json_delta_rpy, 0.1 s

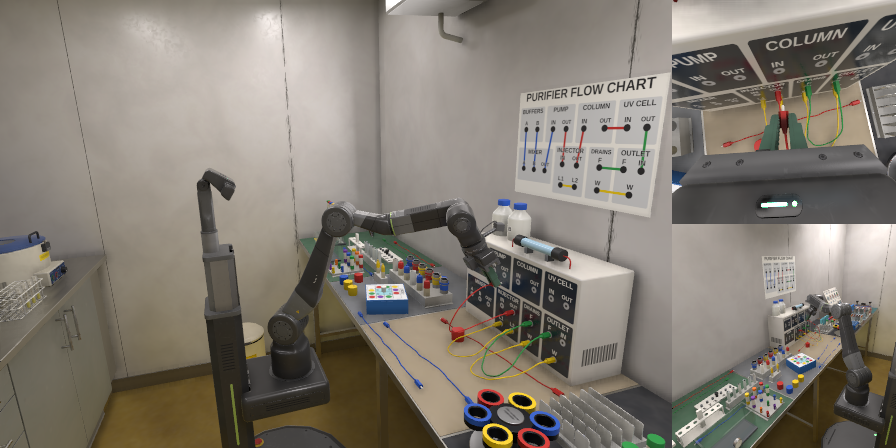R 626 -362 228, 49 -5 -87, -10 -99 0, 13. Base. Camera -112 -1289 683, 26 94 -23, 96 -28 -4

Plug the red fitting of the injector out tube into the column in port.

{"arm": {"position": {"x": 7.4, "y": -0.8, "z": -2.0}, "rotation": {"roll": 0.0, "pitch": -0.1, "yaw": 1.0}, "grip": 0.00}}
